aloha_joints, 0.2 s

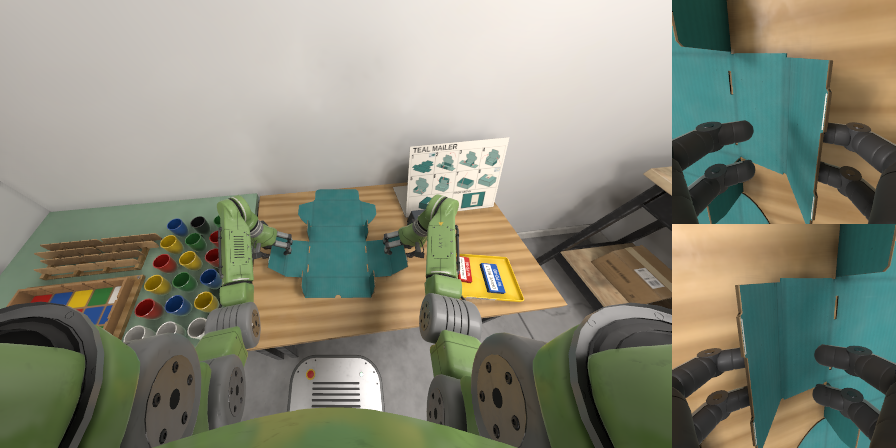R joints 14 -8 61 42 156 124 35, 508 -219 66, -1 33 -95, -1 95 33, 46, tips 18 -31 131, 18 31 131, -18 31 131, -18 -31 131. L joints 12 1 32 71 148 137 32, 506 208 66, 0 -33 -95, -1 95 -33, 46, tips 19 31 131, 18 -32 131, -18 -32 131, -18 31 131. Torso joints 765. Base. Head 0 54. Camera 106 0 802, 58 0 -81, 0 -100 0
[0.216, 0.026, 0.563, 1.233, 2.581, 2.388, 0.554, 0.37, 0.019, 0.031, 0.131, 0.018, -0.032, 0.131, -0.018, -0.032, 0.131, -0.018, 0.031, 0.131, 0.238, -0.142, 1.070, 0.734, 2.716, 2.159, 0.613, 0.37, 0.018, -0.031, 0.131, 0.018, 0.031, 0.131, -0.018, 0.031, 0.131, -0.018, -0.031, 0.131, 0.765, 0.000, 0.000, 0.000, 0.002, 0.949]

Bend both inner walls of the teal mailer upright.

[0.215, 0.027, 0.562, 1.232, 2.582, 2.387, 0.555, 0.37, 0.019, 0.031, 0.132, 0.018, -0.032, 0.131, -0.018, -0.032, 0.131, -0.018, 0.031, 0.131, 0.238, -0.140, 1.069, 0.733, 2.716, 2.159, 0.614, 0.37, 0.018, -0.031, 0.131, 0.018, 0.032, 0.131, -0.018, 0.032, 0.131, -0.018, -0.031, 0.131, 0.765, 0.000, 0.000, 0.000, 0.002, 0.949]
